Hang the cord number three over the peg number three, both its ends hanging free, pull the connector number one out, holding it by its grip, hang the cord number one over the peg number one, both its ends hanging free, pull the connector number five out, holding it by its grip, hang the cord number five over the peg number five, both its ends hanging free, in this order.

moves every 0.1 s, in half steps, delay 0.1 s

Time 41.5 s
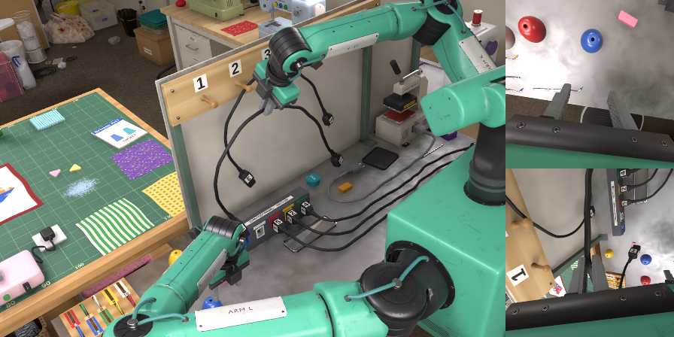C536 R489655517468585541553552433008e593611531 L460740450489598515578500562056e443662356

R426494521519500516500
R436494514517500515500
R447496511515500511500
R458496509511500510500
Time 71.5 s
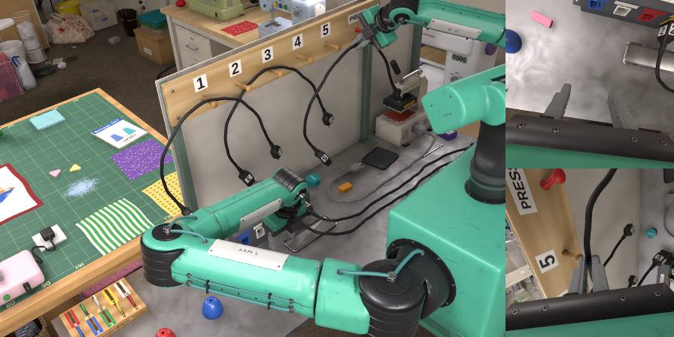C536 R560655602455569557543573447008e673643550 L496741491487598516578500563056e445667412

hold
hold
hold
hold
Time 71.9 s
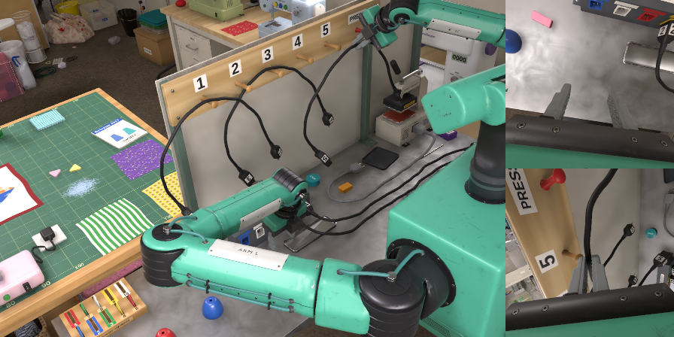C536 R560655602455569557543573447008e673643550 L496741491487598516578500563056e445667412

hold
hold
hold
hold
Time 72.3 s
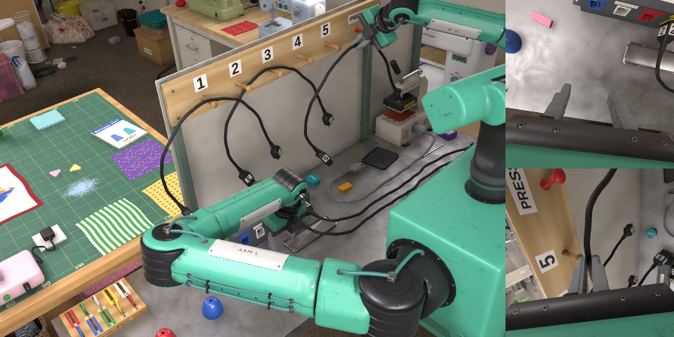C536 R560655602455569557543573447008e673643550 L496741491487598516578500563056e445667412

hold
hold
hold
hold
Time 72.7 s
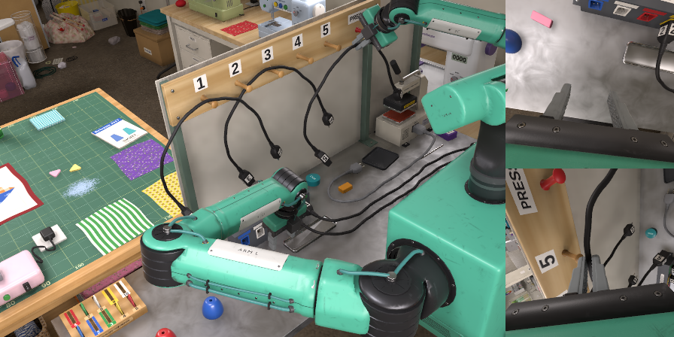C536 R560655602455569557543573447008e673643550 L496741491487598516578500563056e445667412

hold
hold
hold
hold
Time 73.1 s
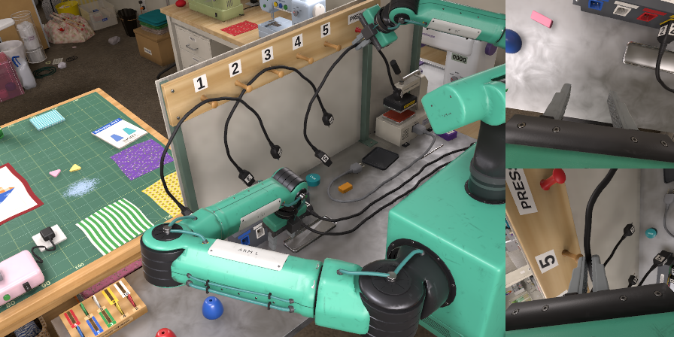C536 R560655602455569557543573447008e673643550 L496741491487598516578500563056e445667412

hold
hold
R497496501
R494494508
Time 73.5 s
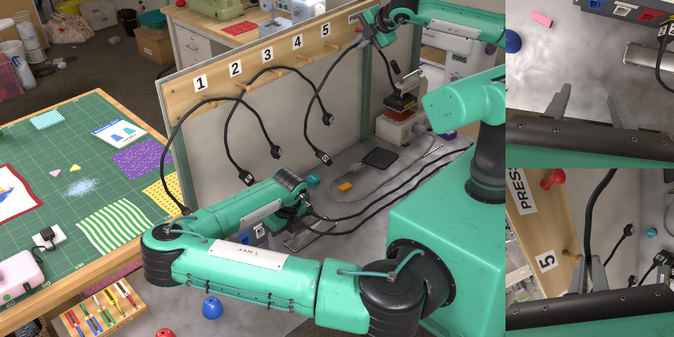C536 R560655602455569557543573447008e673643551 L496741491487598516578500563056e445667412

R487494514499500502500
R484492517e480490504
R484492519502500501500e479488503
R484492521
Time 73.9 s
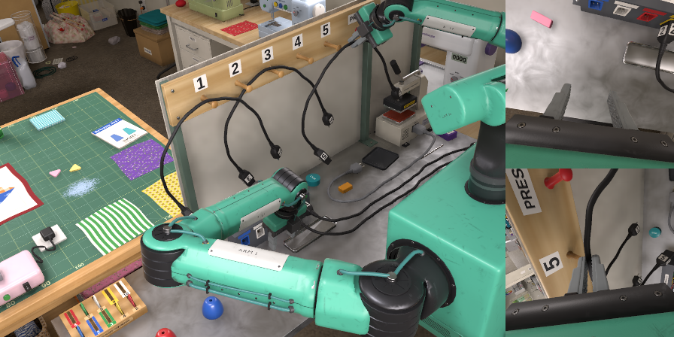C536 R557654606454569557543573446008e670642551 L496741491487598516578500563056e445667412

R483494518
R484496519
R484496519
R483496518499500502500
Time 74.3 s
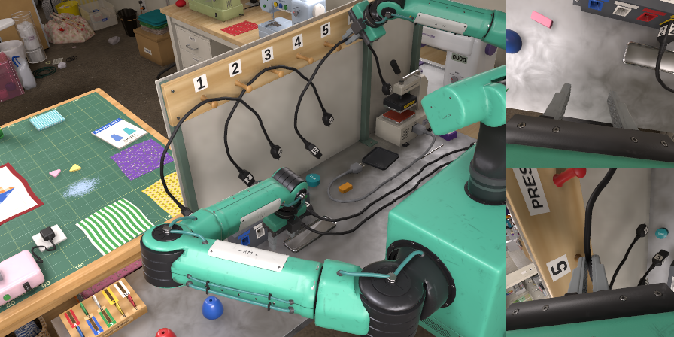C536 R553654612454568557543573447008e664641553 L496741491487598516578500563056e445667412

R485500517497502505500
R488506516497502507500
R493510510493502510500
R499512502491502514500
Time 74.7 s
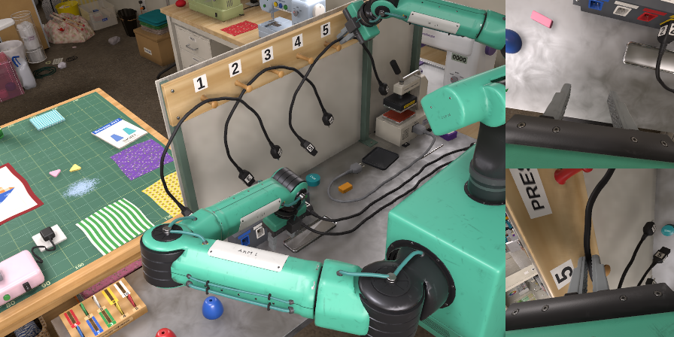C536 R550656617452568555538573443008e662642554 L496741491487598516578500563056e445667412

R501510498492502512500
R502506496496500509500
R500502496498500504500
R500498496
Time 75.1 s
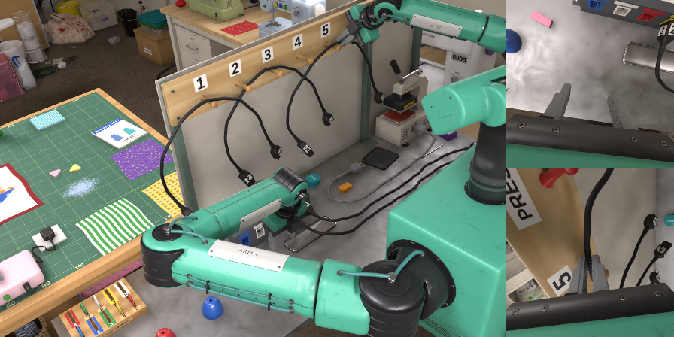C536 R551658617448567552533573440008e664644554 L496741491487598516578500563056e445667412

hold
hold
hold
hold
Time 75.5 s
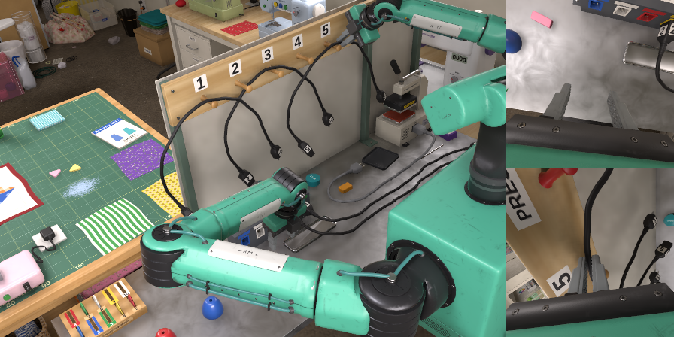C536 R551658617448567552533573440008e664644554 L496741491487598516578500563056e445667412

hold
hold
hold
hold
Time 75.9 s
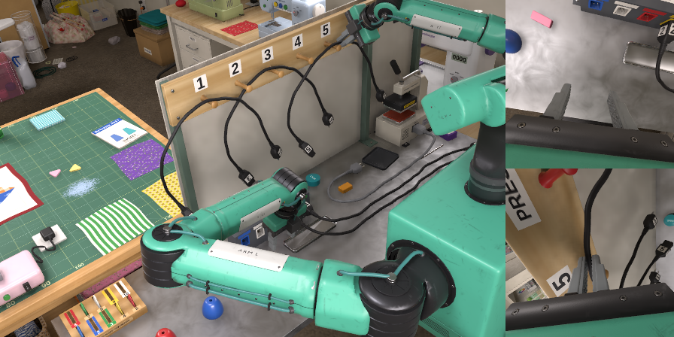C536 R551658617448567552533573440008e664644554 L496741491487598516578500563056e445667412

hold
hold
hold
hold
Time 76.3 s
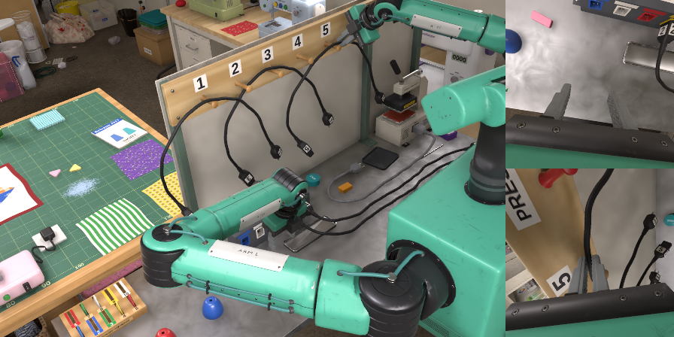C536 R551658617448567552533573440008e664644554 L496741491487598516578500563056e445667412

hold
hold
hold
hold
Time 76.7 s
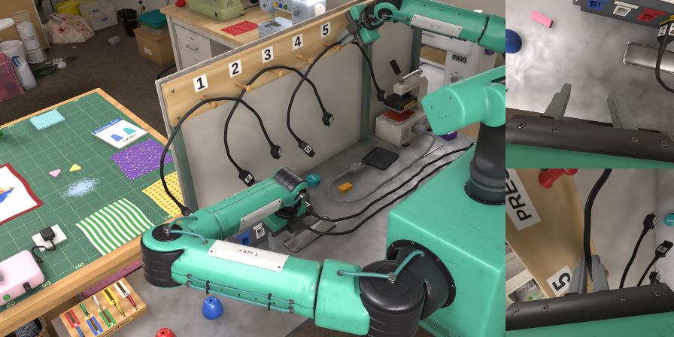C536 R551658617448567552533573440008e664644554 L496741491487598516578500563056e445667412

hold
hold
hold
hold
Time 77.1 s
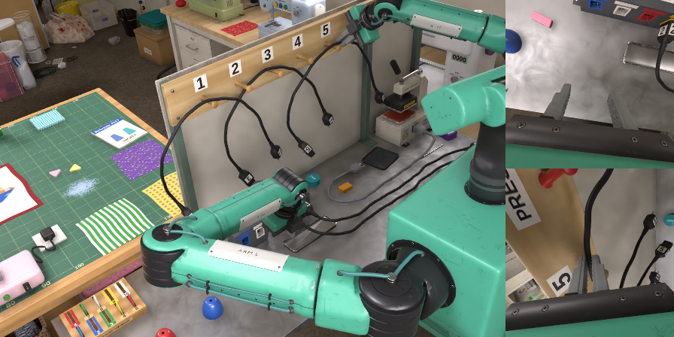C536 R551658617448567552533573440008e664644554 L496741491487598516578500563056e445667412

R500498496500500500520
hold
hold
hold
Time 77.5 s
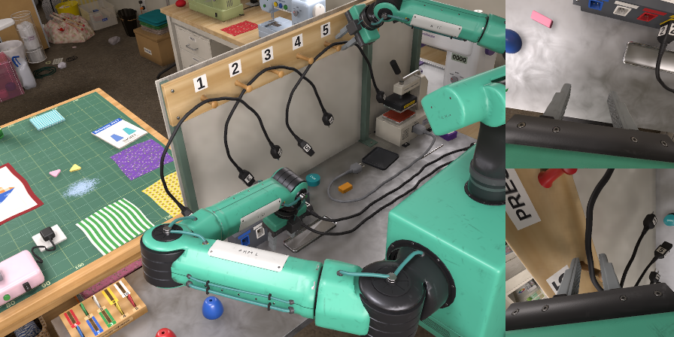C536 R551658617448567552533573440028e664644554 L496741491487598516578500563056e445667412

R502496496
R503494493
R509488485
R521484474
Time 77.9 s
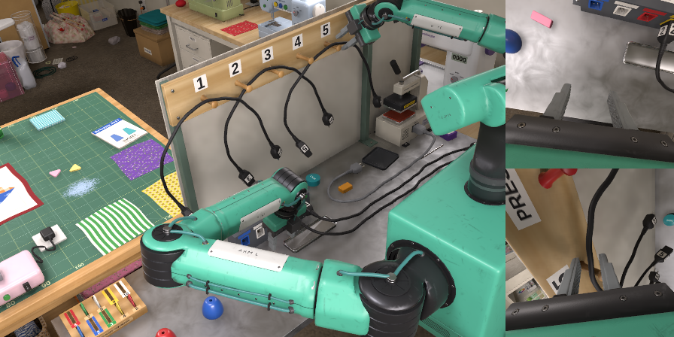C536 R552658616448567552533573440028e665644554 L496741491487598516578500563056e445667412

R532482460500500500540e529498489
R543484441500500500540e545502483
R552488425500500500540e554510479
R558496417
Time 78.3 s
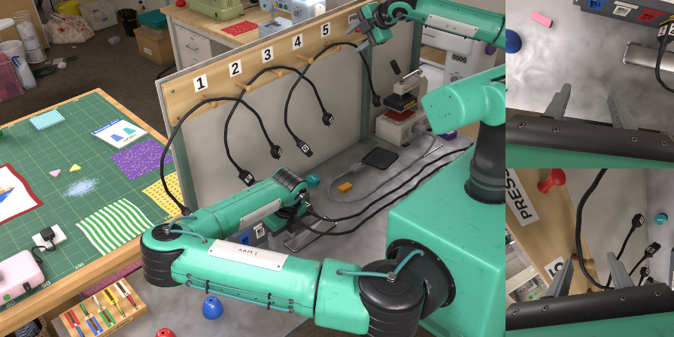C536 R559655606448567552533573440062e672645551 L496741491487598516578500563056e445667412

R561502416
R559504419
R552506430
R538504447
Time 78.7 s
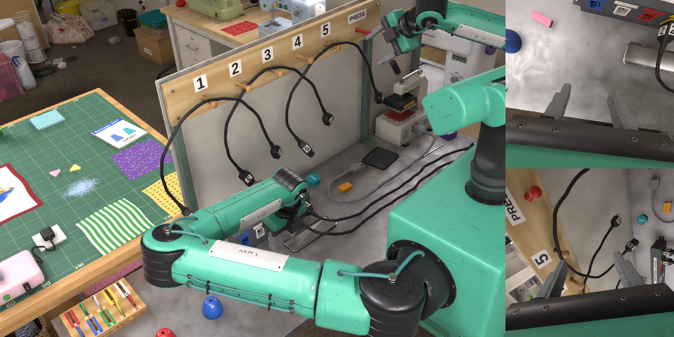C536 R574656587447567553533573440069e689652544 L496741491487598516578500563056e445667412

R522500466
R508500484
hold
R499498497
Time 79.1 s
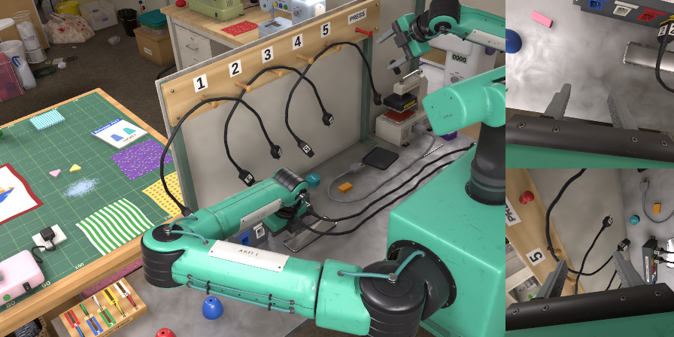C536 R577656584448567552533573440069e691654543 L496741491487598516578500563056e445667412

hold
hold
hold
hold
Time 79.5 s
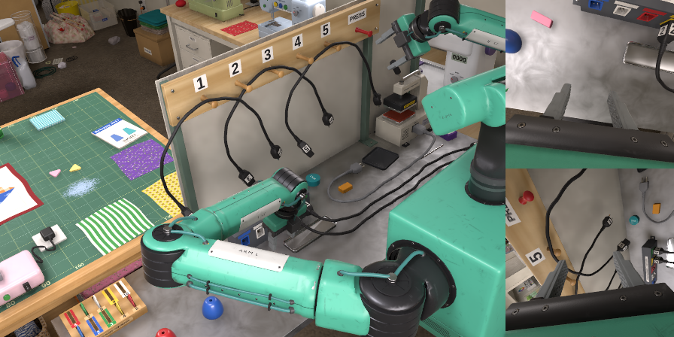C536 R577656584448567552533573440069e691654542 L496741491487598516578500563056e445667412

hold
hold
hold
hold
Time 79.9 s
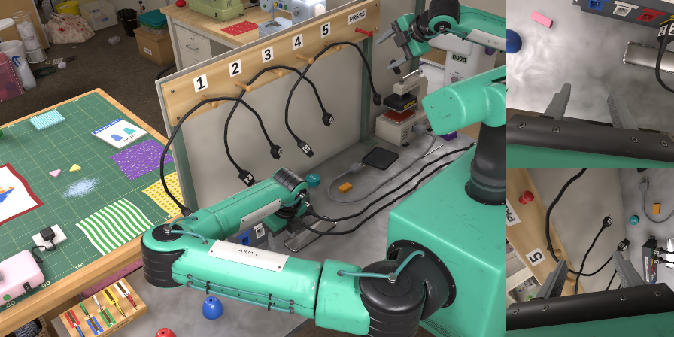C536 R577656584448567552533572440069e691654542 L496741491487598516578500563056e445667412

done
